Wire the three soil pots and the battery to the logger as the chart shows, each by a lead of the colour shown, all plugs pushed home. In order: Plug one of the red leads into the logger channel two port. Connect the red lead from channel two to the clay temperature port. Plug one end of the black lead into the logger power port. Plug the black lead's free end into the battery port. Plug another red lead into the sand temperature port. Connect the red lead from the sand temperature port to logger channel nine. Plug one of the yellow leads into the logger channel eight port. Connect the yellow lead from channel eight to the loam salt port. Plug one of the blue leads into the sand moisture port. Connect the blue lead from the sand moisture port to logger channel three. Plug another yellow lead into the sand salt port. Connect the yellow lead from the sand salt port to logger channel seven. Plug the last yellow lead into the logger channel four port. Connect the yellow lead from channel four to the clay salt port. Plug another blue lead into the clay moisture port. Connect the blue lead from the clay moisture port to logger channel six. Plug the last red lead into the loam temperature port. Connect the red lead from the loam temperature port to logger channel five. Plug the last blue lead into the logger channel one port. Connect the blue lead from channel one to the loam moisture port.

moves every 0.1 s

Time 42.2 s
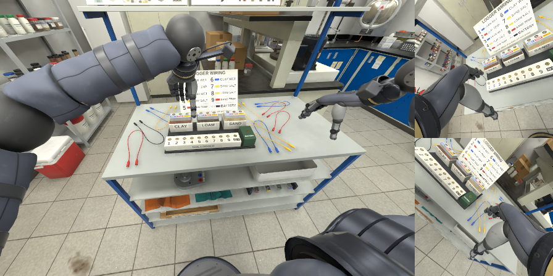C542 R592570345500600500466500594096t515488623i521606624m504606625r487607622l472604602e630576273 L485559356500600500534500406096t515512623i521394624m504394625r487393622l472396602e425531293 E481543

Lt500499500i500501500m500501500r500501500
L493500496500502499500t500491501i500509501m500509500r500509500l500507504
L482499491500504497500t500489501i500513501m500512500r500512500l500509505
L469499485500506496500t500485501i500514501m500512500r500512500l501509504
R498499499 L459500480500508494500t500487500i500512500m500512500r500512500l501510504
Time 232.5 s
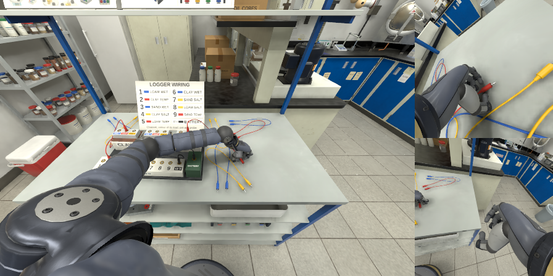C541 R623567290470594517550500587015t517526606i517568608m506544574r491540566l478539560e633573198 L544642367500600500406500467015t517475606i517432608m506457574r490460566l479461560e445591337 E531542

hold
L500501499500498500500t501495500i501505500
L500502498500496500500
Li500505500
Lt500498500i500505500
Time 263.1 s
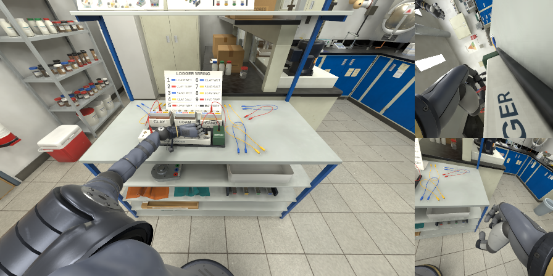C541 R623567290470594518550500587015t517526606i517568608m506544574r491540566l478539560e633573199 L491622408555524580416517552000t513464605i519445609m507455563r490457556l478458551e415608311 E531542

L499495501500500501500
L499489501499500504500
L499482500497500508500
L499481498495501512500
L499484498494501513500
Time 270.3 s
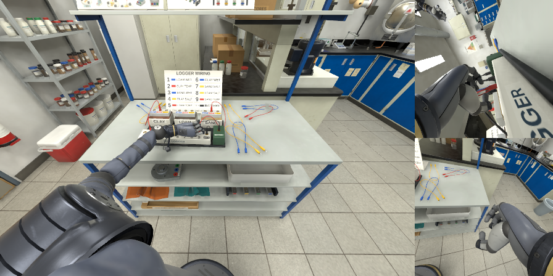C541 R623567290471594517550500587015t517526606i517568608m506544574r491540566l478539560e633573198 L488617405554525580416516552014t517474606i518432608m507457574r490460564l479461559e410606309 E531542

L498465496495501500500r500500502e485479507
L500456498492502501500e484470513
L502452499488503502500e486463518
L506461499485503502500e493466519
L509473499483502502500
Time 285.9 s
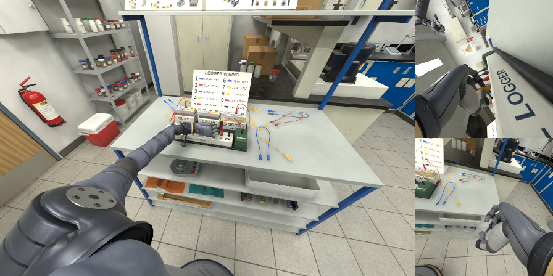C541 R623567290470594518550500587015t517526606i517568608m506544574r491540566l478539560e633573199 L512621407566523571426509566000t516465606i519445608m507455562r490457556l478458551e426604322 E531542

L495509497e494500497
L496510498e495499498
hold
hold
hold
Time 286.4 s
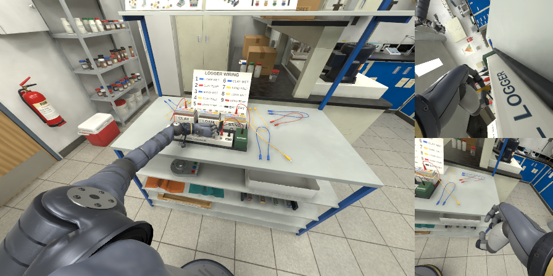C541 R623567290470594518550500587015t517526606i517568608m506544574r491540566l478539560e633573199 L512621407566523571426510566000t516465606i519445608m507455562r490457556l478458551e424604322 E531542

L500510502
L501510503
L503510505
L504510506
L503510504
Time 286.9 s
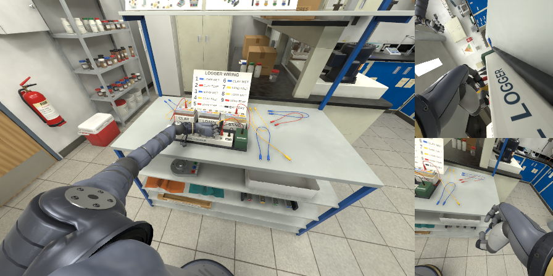C541 R623567290471594518550500587015t517526606i517568608m506544574r491540566l478539560e633573199 L513622408566523571426509566000t515464605i519445608m507455562r490457556l478458551e426604323 E531542

L501508502
L499503501t505482490i504518488
L498498501500500501500
L499491501499500503500
L500484500497500506500
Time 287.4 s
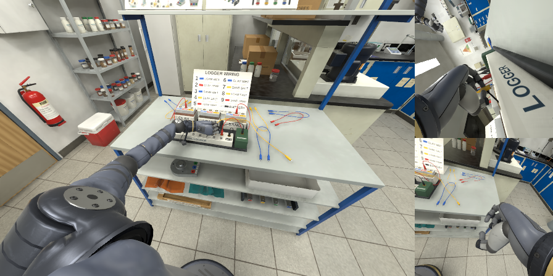C541 R623567290471594517550500587015t517526606i517568608m506544574r491540566l478539560e633573198 L513619408565527571425508566000t516464606i519445608m507455562r490457556l478458551e426602323 E531542

L499481498495501510500
L499483498494501512500
L499487499494500510500
L498491499495500508500
L498494499497501506500
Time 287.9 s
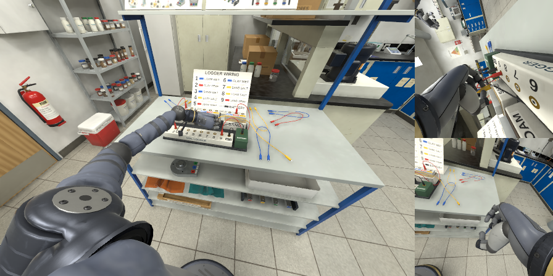C541 R623567290470594517550500587015t517526606i517568608m506544574r491540566l478539560e633573198 L512613407559545567425501566000t516464606i519445608m507455562r490457556l478458551e422591329 E531542

L499496499498501504500
hold
L500499500
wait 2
L500500500
hold
L500501500
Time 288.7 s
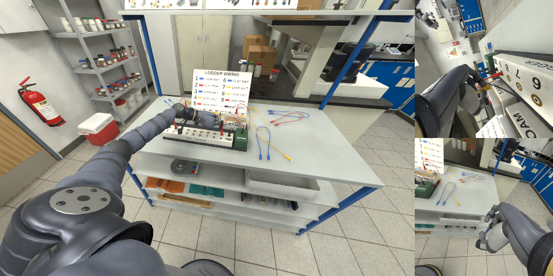C541 R623567290471594517550500587015t517526606i517568608m506544574r491540566l478539560e633573198 L512612407558548566425500567000t516464606i519445608m507455562r490457556l478458551e422589330 E531542

L501504500502499496500
L501508499504499491500e498513492
L501513499505500487500e501519489
L501514500505499486500e506525487
L501512500505499488500
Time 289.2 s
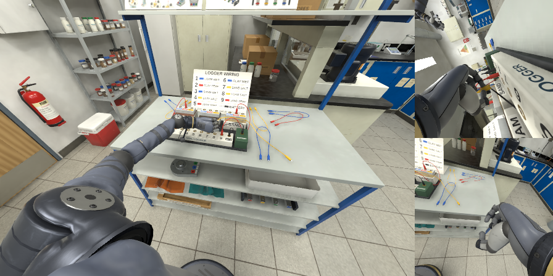C541 R623567290471594517550500587015t517526606i517568608m506544574r491540566l478539560e633573198 L513617407565530570425509566000t516464606i519445608m507455562r490457556l478458551e423598325 E531542

L500509500504499491500
L500505500502499495500
hold
hold
L500500500
hold
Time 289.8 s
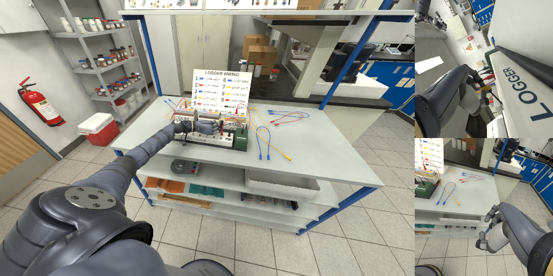C541 R623567290471594517550500587015t517526606i517568608m506544574r491540566l478539560e633573198 L513618407566524571425512565000t516464606i519445608m507455562r490457556l478458551e425603323 E531542

L500503500499500499500
L501506499499501498500
L500507499499501498500e508508497
L500505500e507508496
L500504500
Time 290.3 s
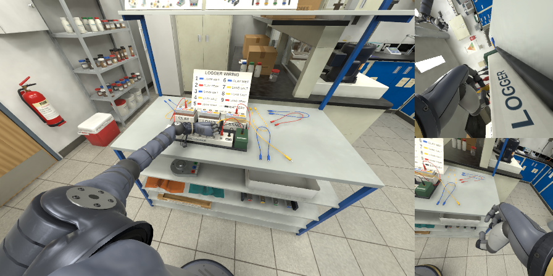C541 R623567290470594517550500587015t517526606i517568608m506544574r491540566l478539560e633573198 L513621407568524570426515566000t516464606i519445608m507455562r490457556l478458551e428605322 E531542

L500503500
L500503500
L500504499
L499504498
L497505497
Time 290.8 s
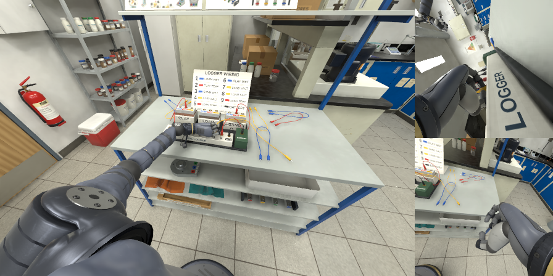C541 R623567290471594517550500587015t517526606i517568608m506544574r491540566l478539560e633573198 L513622407567523570426515566000t515464606i519445609m507455562r490457556l478458551e428606322 E531542

L497505497
L497505498
L498505499
hold
hold
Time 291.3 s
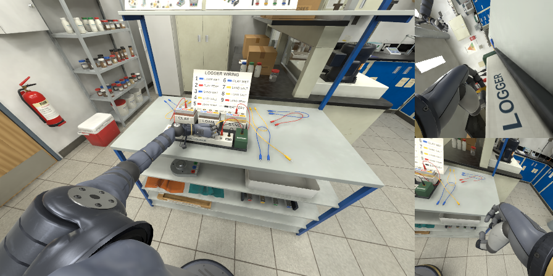C541 R623567290470594517550500587015t517526606i517568608m506544574r491540566l478539560e633573198 L512622406567523570426515566000t515464606i519445609m507455562r490457556l478458551e427606321 E531542

hold
L498506499
L497508499
L498509500
L498511500
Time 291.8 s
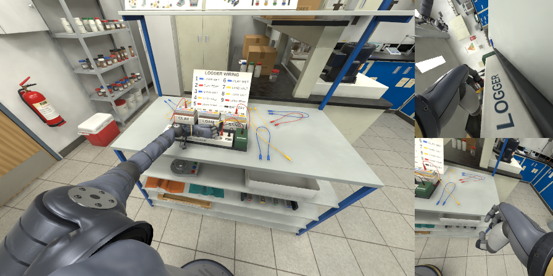C541 R623567290470594518550500587015t517526606i517568608m506544574r491540566l478539560e633573199 L512623407568523570426515566000t514464606i519445609m507455562r490457556l478458551e427607321 E531542

L498512500
L498513501
L499513502
L499512503
L500510501
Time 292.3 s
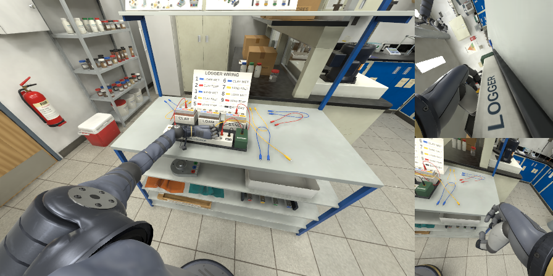C541 R623567290471594518550500587015t517526606i517568608m506544574r491540566l478539560e633573199 L512625407568523570427515566000t514464606i519445609m507455562r490457556l478458551e429608321 E531542

L500510500
L499511499
L498512499
L497512500
L496513501
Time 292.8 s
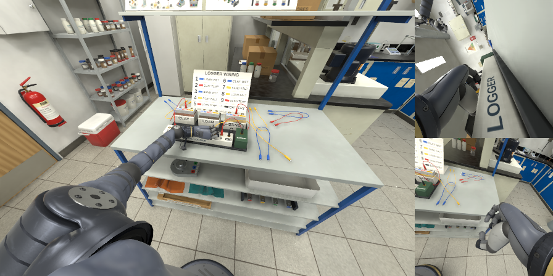C541 R623567290470594518550500587015t517526606i517568608m506544574r491540566l478539560e633573199 L512625407568522570426515566000t513464606i519445609m507455562r490457556l478458551e428608321 E531542

L497513501
L499513502
hold
hold
hold
L499509501t504491495i502510494
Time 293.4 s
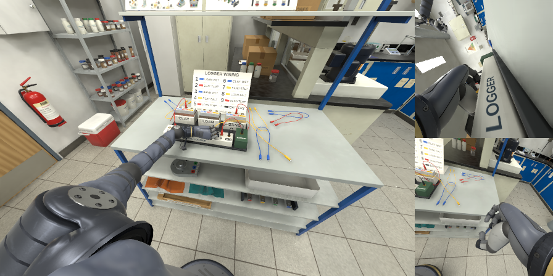C541 R623567290470594518550499587015t517526606i517568608m506544574r491540566l478539560e633573199 L512625407568523570426515566000t513464606i519445609m507455562r490457556l478458551e429608321 E531542

L498505501t501500500i500501500
L498504501t500501500i500499500
L499504502t500503501i500498500
Lt500504500i500498499
Lt501507500i499492498m500501503r500501502l500501501
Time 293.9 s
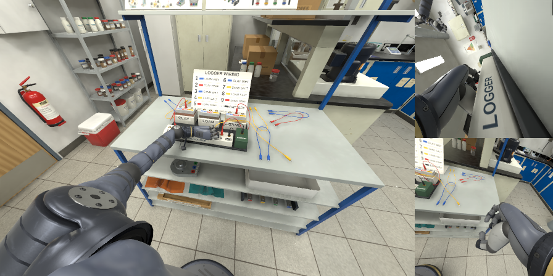C541 R623567290470594517550500587015t517526606i517568608m506544574r491540566l478539560e633573198 L512626406567524570426515566005t513468606i518440609m507455562r490457556l478458551e428608320 E531542

Lt503504500i499492498m500501506r500500504l501503503
Lt503502501i499494499r500501504l500501504
Lt503500501i500499500m500500506r500503504l500501503
L500499499i500502500m500500506r500502504l500499504
L498495497r500501505l501501504
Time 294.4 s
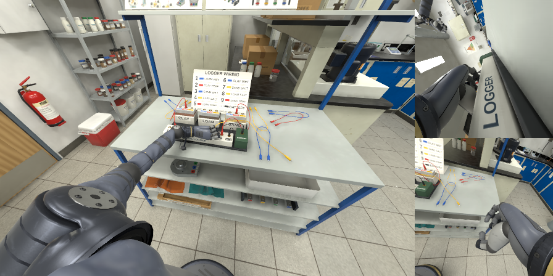C541 R623567290470594517550500587015t517526606i517568608m506544574r491540566l478539560e633573198 L512626406567524570426515566011t517471607i517435608m507456572r490460563l478460556e428608320 E531542

L495490495t501503500i500498500l501501504
L494485493m499500501
L493481492r500500501e481491497
L493473492499499500500
L495466492497498501500
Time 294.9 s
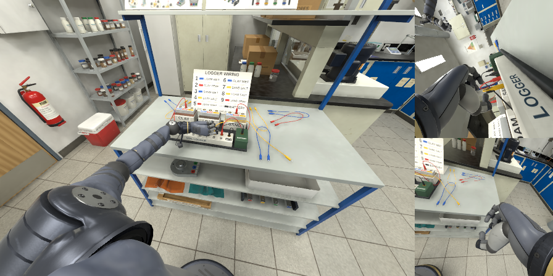C541 R623567290470594517550500587015t517526606i517568608m506544574r491540566l478539560e633573198 L508614402566525571425515565015t517474607i517432608m506456574r490460566l479461559e419604318 E531542

L498457493495497502500
L502452495493496502500e481470510
L512458494490494503500e486467513
L520470491487492504500e492467515
L525481489485491504500
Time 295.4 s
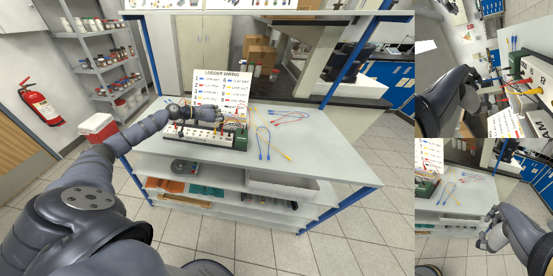C541 R623567290471594517550500587015t517526606i517568608m506544574r491540566l478539560e633573198 L514594398556542572417521552015t517474607i517432608m506456574r490460566l479461559e411588324 E531542

L526489489485491504500
L527494489485491504500
L528497488484491504500
L529499488484491504500
L529500488485491504500
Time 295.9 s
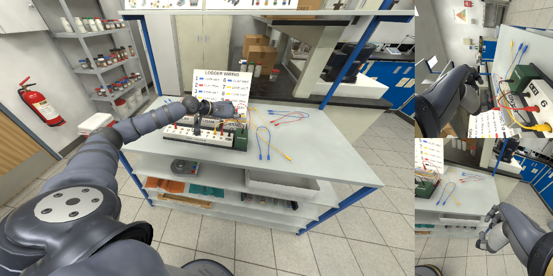C541 R623567290471594517550500587015t517526606i517568608m506544574r491540566l478539560e633573198 L529593392540566564408526530015t517474607i517432608m506456574r490460566l479461559e417577333 E531542

L529501489485490504500
L529503489485490504500
L529504489485490504500
L529505489485491504500
L530506489485491504500
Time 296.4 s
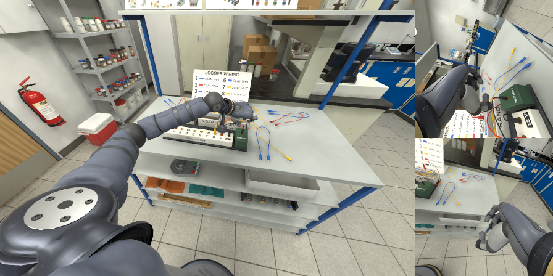C541 R623567290471594517550500587015t517526606i517568608m506544574r491540566l478539560e633573198 L545596386523585548403524505015t517474607i517432608m506456574r490460566l479461559e435578340 E531542

L531507488485491504500
L532508488486491505500
L532510487486491505500
L534513487485491504500
L536516487485491504500
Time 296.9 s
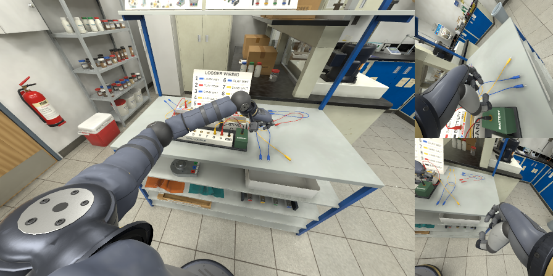C541 R623567290471594517550500587015t517526606i517568608m506544574r491540566l478539560e633573198 L563602378509597524403514482015t517474607i517432608m506456574r490460566l479461559e458578342 E531542

L537522486487491504500
L538527485488492504500e543501492
L538531485490493503500
L536534486492494502500
L533537486494496502500
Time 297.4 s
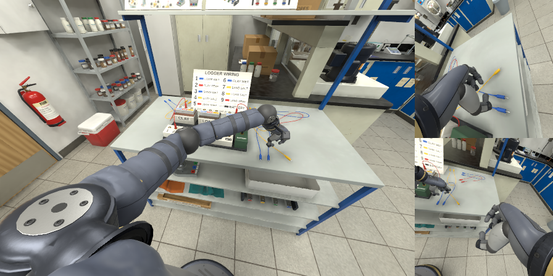C541 R623567290471594517550500587015t517526606i517568608m506544574r491540566l478539560e633573198 L583620370501600504406502467015t517474607i517432608m506456574r490460566l479461559e482580337 E531542

L531537487496497501500
L526533489497498500500
L519525492497498500500
L510513496
hold
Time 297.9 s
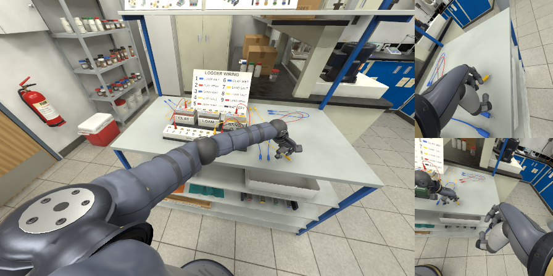C541 R623567290470594517550500587015t517526606i517568608m506544574r491540566l478539560e633573198 L594633365500600498407499464015t517474607i517432608m506456574r490460566l479461559e497583329 E531542

hold
L499500501
hold
B501500500
B510500500
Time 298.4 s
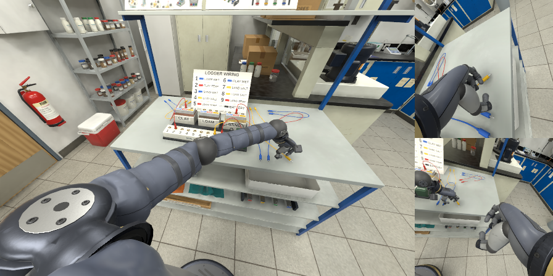C541 R623567290470594517550500587015t517526606i517568608m506544574r491540566l478539560e633573198 L594633365500600498407499464015t517474607i517432608m506456574r490460566l479461559e497583329 E531542

B524500500
B533500500
B533500500
B524500500
hold
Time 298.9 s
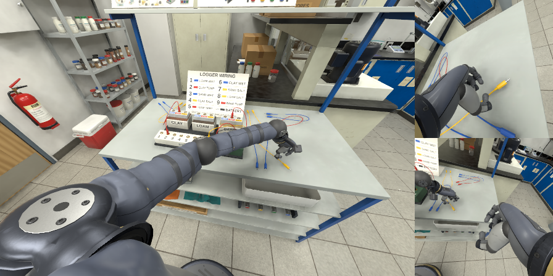C542 R623568289470594517550501587015t517526606i517568608m506544574r491540566l478539560e631573195 L593634364499600497407498464015t517474607i517432608m506456574r490460566l479461559e495583326 E531542

hold
hold
hold
hold
hold
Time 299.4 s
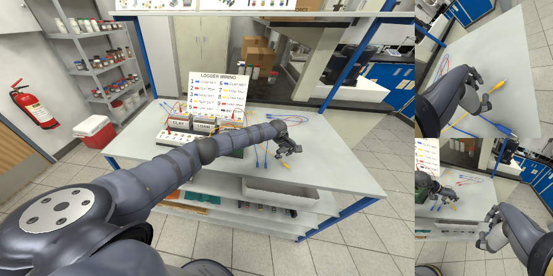C541 R623567290471594517550500587015t517526606i517568608m506544574r491540566l478539560e633573198 L594633365500600498407499464015t517474607i517432608m506456574r490460566l479461559e497583329 E531542

hold
hold
hold
hold
L504506496500497500500
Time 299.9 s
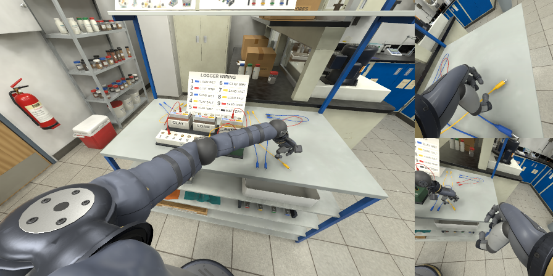C541 R623567290471594518550500587015t517526606i517568608m506544574r491540566l478539560e633573198 L594633365500600499407500463015t517474607i517432608m506456574r490460566l479461559e497583329 E531542

L507511490501494500500
L508511486501494500500
L507510486501494500500
L504512492
L501514498
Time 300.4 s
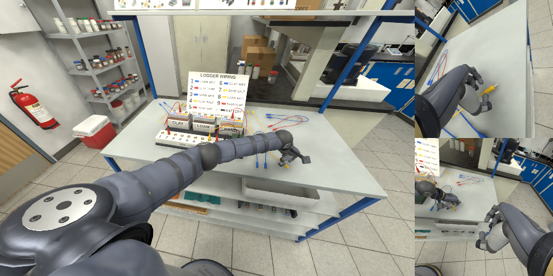C541 R623567290471594517550500587015t517526606i517568608m506544574r491540566l478539560e633573198 L597639360500600500411500455015t517474607i517432608m506456574r490460566l479461559e499587326 E531542

L500514501
L500510500
L500505499
L500502499
L500501500
